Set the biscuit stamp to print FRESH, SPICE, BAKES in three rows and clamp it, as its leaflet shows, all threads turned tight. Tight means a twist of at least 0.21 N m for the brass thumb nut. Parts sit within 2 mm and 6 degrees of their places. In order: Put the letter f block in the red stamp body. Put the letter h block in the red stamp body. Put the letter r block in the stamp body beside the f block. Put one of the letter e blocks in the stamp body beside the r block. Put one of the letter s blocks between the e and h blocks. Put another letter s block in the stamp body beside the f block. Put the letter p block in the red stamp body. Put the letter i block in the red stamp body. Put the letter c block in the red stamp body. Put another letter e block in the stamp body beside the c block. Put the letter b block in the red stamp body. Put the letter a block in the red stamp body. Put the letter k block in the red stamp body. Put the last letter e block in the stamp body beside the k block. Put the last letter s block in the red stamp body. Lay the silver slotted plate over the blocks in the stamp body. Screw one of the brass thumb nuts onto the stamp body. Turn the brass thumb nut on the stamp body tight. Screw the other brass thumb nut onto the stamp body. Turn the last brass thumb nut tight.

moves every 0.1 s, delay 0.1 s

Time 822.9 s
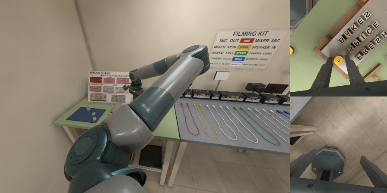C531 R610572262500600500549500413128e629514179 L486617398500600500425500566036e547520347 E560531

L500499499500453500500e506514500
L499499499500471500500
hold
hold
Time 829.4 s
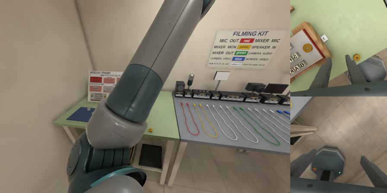C531 R611572262500600500549500413128e629514180 L500611374500600500593500462040e533481324 E560531

L517514469500431500500e551531476
L517524470500433500500e545534482
L514532474500441500500
L511536479500452500500
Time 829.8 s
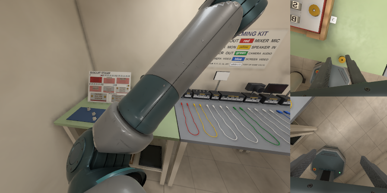C531 R611572262500600500549500413128e629514180 L506615365500600500595500532040e545489318 E560531

L506530486500468500500
L503522492500482499500
L501511497
L499505498
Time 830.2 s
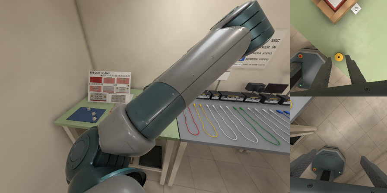C531 R610572262500600500549500413128e629514180 L509626359500600500570500572040e553499319 E560531

L499501499500500500500
hold
hold
L500499500500506500500
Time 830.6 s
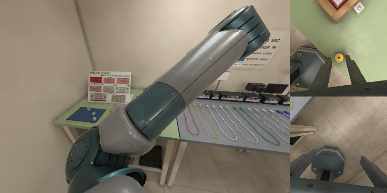C531 R610572262500600500549500413128e629514180 L509627359500600500569500572040e554500319 E560531

L500499500500512500500
L499499501500517500500e498498502
L499500501500517500500
L499505500500512500500
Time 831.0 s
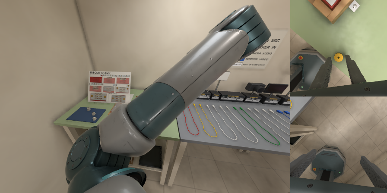C531 R610572262500600500549500413128e629514180 L509627359500600500577500564040e553500319 E560531

L499511500
L499515499500502500500
L499514500
L499509499
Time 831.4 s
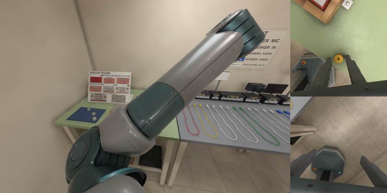C531 R611572262500600500549500413128e629514180 L509631359500600500583500556040e554502322 E560531

hold
hold
hold
L500499500500500500460
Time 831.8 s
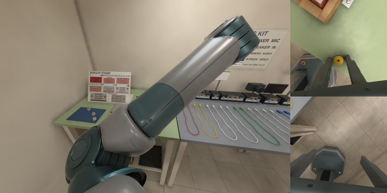C531 R610572262500600500549500413128e629514180 L509632359500600500583500556040e554503323 E560531

L500498500
hold
L499496500
L499492499e497493496
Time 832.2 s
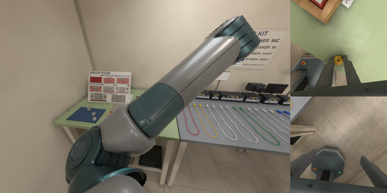C531 R610572262500600500549500413128e629514180 L509632359500600500583500556026e554503323 E560531

L498485500500499500500
L495472502500494500500
L490460505500487500500
L481453512500473500500
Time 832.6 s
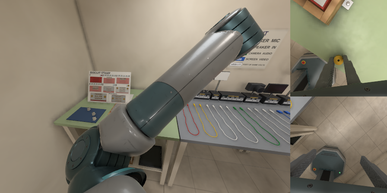C531 R610572262500600500549500413128e629514179 L508626360500600500581500558026e552497319 E560531

L470454518500459500500
L461465525500446500500e490498516
L456478528500438500500e490509530
L454490530500434500500e491518541
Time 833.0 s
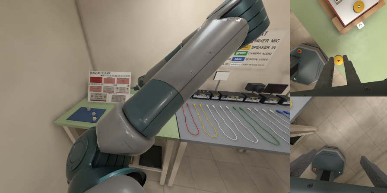C531 R610572262500600500549500413128e629514180 L501613365500600500552500585026e549493319 E560531

L453496530500433501500e491525545
L453498530500433501500e489528547
L453499530500433501500e486529547
L453499530500433500500e483530547
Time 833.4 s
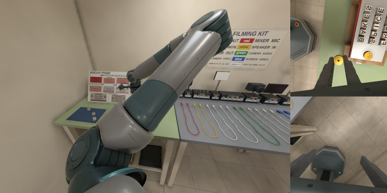C531 R611572262500600500549500413128e629514179 L485610375500600500477500597026e545500334 E560531

L454500530501433500500e481530545
L454500530501433500500e479531543
L454499529501433501500e477531541
L453499529500433500500e474531540
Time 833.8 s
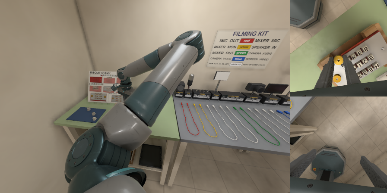C531 R611572262500600500549500413128e629514179 L470610386500600500414500551026e538509350 E560531

L454499529500433500500e471530538
L454499529501433500500e468530536
L456499528501435501500e468528532
L461501524501444501500
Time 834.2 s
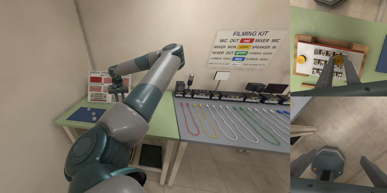C531 R611572262500600500549500413128e629514179 L452610398500600499406500465026e525522366 E560531

L469503519501455500500
L480505511501471500500
L489505506501484500500
hold
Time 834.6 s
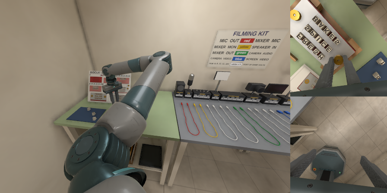C531 R611572262500600500549500413128e629514179 L443612405500600500435500424026e518527372 E560531

L499501499
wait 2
L500499499
hold
L500501499
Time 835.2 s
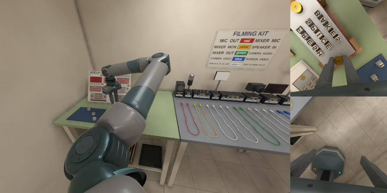C531 R611572262500600500549500413128e629514179 L442613405500600500437500422026e518528373 E560531

L500503500
L499505500
L499505500
L499505499
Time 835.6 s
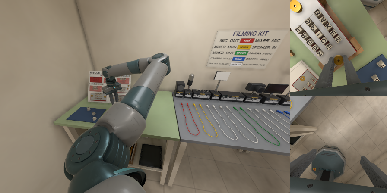C531 R611572262500600500549500413128e629514179 L442614405500600500437500422026e518529373 E560531

L500504498
L500504499
L500503499
hold
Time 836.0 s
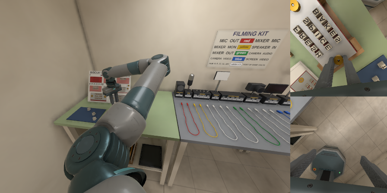C531 R611572262500600500549500413128e629514179 L442616405500600500437500422026e518530373 E560531

hold
hold
L500500499500503500500
L500499499500507500500
L500499499500517500500
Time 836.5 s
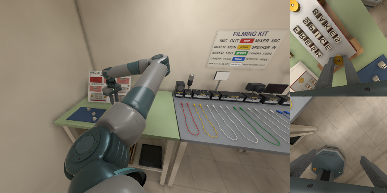C531 R611572262500600500549500413128e629514180 L442616405500600500435500424026e518530373 E560531

L500499499500528500500
L500499499500544500500e497487497
L500499499500558500500
L500499499500567500500
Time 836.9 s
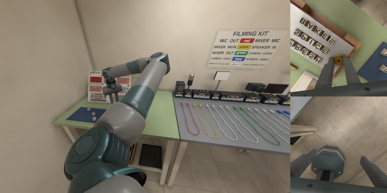C531 R611572262500600500549500413128e629514179 L442616405500600500408500460026e516526373 E560531

L500499499500571500500e492478495
L500499499500572500500
L500499499500572500500
L500499499500572500500
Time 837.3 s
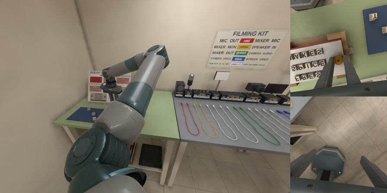C531 R611572262500600500549500413128e629514179 L442616405500600500409500542026e513518371 E560531

L500499499500572500500e486474493
L500499499500572500500
L500499499500572499500
L500499499500572499500
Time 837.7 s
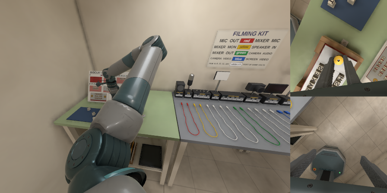C531 R611572262500600500549500413128e629514179 L442616405499600500462500592026e509511370 E560531

L500499499500572499500e475470491
L500499499500572499500
L500499499500572499500
L499499499500572499500
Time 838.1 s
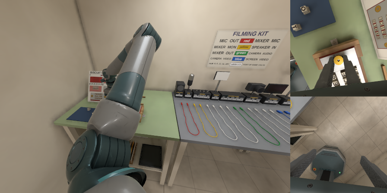C531 R611572262500600500549500413128e629514180 L442616405500600500554500584026e499499366 E560531

L499499499500572499500
L499499499500572499500e460474488
L499499499500572499500
L499499499500572499500
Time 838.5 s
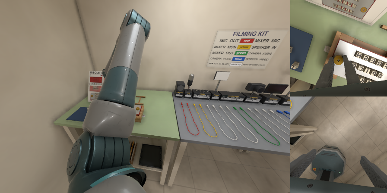C531 R611572262500600500549500413128e629514180 L442616405500600500597501525026e490493363 E560531

L499499499500572499500
L500499499500572499500
L500499499500572499500
L500499499500572499500
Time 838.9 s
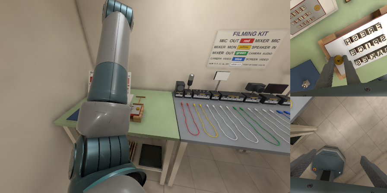C531 R611572262500600500549500413128e629514179 L442616405499600500576500435026e472485358 E560531

L500499499500571499500
L500499499500571499500
L500499500500571499500
L500499500500572499500e462501492
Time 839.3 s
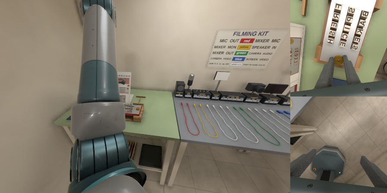C531 R611572262500600500549500413128e630515179 L442616405499600500501500400026e458482354 E560531

L500499500499570499500e475502496
L500499500499561499500e487503499
L500499500500548500500e497502501
L500499499500529500500
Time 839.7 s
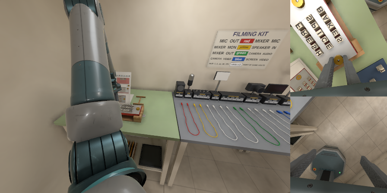C531 R611572262500600500549500413128e630515179 L442616405500600500433500426026e451483353 E560531

hold
hold
hold
hold
L500499499500497500510
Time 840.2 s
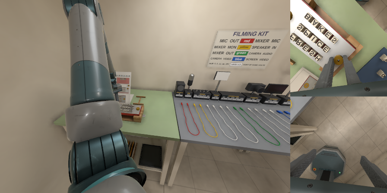C531 R611572262500600500549500413128e630515179 L442616405500600500425500434026e451483353 E560531

L500499499500493500500
L500499499500483500500e516501505
L500499498500472500500e528501508
L500499498500455500500
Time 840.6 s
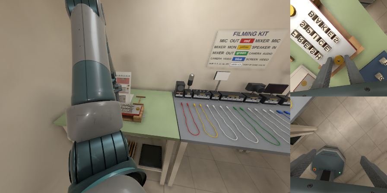C531 R611572262500600500549500413128e630514179 L443616405500600500433500426036e452482353 E560531

L500499498500441500500
L499499499500432500500
L499499499500428500500e545509513
L499499499500428500500
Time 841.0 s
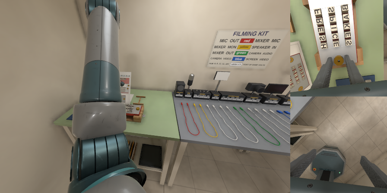C531 R611572262500600500549500413128e630514179 L442616405500600499495499400036e464483356 E560531

L500498499501428500500
L500499499501428500500
L500499499500427500500
L499499499500427500500
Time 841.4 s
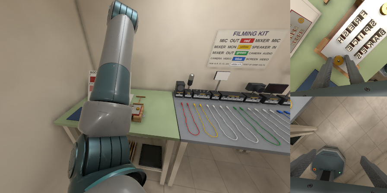C531 R611572262500600500549500413128e629514179 L442616405500600500580500439036e483489361 E560531

L499499499500428500500
L500499499500428500500
L500499499500428500500
L500499499500428500500
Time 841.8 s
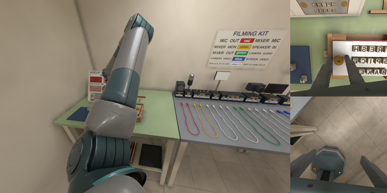C531 R611572262500600500549500413128e629514179 L442616405500600500598500521036e496498365 E560531

L499499499500428501500
L500499499500427500500
L500498499500427500500e526529508
L500499498500427500500
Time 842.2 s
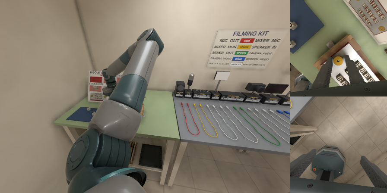C531 R611572262500600500549500413128e629514179 L442616405500600500548500588036e507508369 E560531

L499499498500428500500
L499499498500428500500
L499499499500427500500e516526506
L500499499500427500500
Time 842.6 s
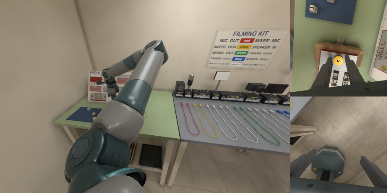C531 R611572262500600500549500413128e629514179 L442616405500600500475500597036e512515370 E560531

L500499499500429500500
L500499498500439500500
L499498498500452500500
L500499499500470500500
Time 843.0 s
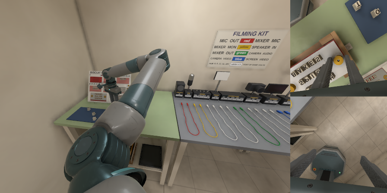C531 R611572262500600500549500413128e629514179 L442617405500600500410500544036e516525372 E560531

hold
hold
hold
hold
L499498498500503500482
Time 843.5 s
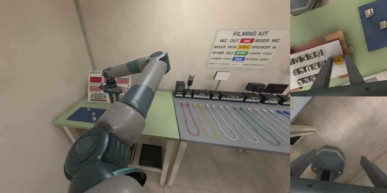C531 R611572262500600500549500413128e629514179 L442617405500600500405500532036e517527373 E560531

L499498498500508500500
L499498498500517500500
L500499499500528500500e497489497
L500499499500544500500
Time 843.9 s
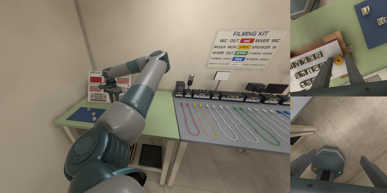C531 R611572262500600500549500413128e629514179 L442617405500600500410500543036e516526373 E560531

L500499499501559500500
L499499499501568500500
L499499499501572500500
L499499499500573500500e486475494
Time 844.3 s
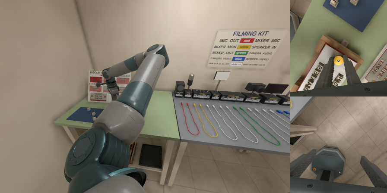C531 R611572262500600500549500413128e629514179 L442617405500600500467500594027e513517371 E560531

L499499499500573500500
L499499499500573500500
L499499499500573499500
L499499499500573499500
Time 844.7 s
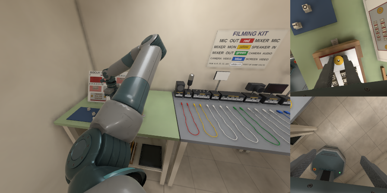C531 R611572262500600500549500413128e629514180 L442617405500600500541500591027e508510369 E560531

L499499499500573499500e473470491
L499499500501573500500
L499499500501573500500
L499499500500573500500
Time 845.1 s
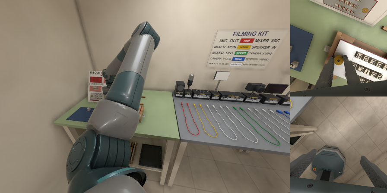C531 R611572262500600500549500413128e629514180 L442617405500600500598500517027e497498366 E560531

L500499500500572499500
L500499500500572499500
L500499500500573499500
L500499500500573499500
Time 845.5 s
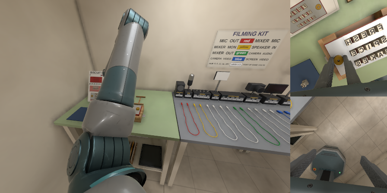C531 R611572262500600500549500413128e629514180 L442617405499600499578500437027e485490362 E560531

L500499499500573499500
L500499499500573498500
L500499499500573498500
L500499499500573499500
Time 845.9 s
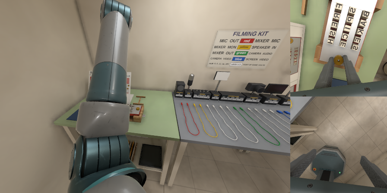C531 R611572262500600500549500413128e629514179 L442617405499600500513500401027e474485359 E560531

L500499499500571499500
L500499499500561499500
L500499499500548499500
L500499499500529500500
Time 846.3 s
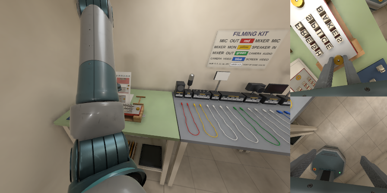C531 R611572262500600500549500413128e630514179 L442617405500600500438500422027e459483355 E560531

L500498499500514500500
hold
hold
hold
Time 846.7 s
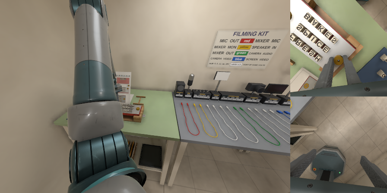C531 R611572262500600500549500413128e630514179 L442617405500600500424500435027e455482353 E560531

L500498499500497500510
L500498498500492500509
L500499498500483500500
L500499498500472500500
L499499499500455500500
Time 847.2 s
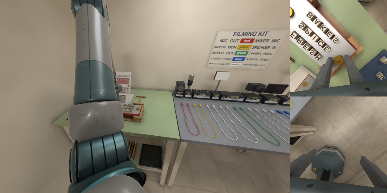C531 R611572262500600500549500413128e630515179 L442617405500600500430500429036e456482354 E560531

L499499499500441500500e536505511
L499499499500432500500
L500499499500429500500
L500499499500428500500
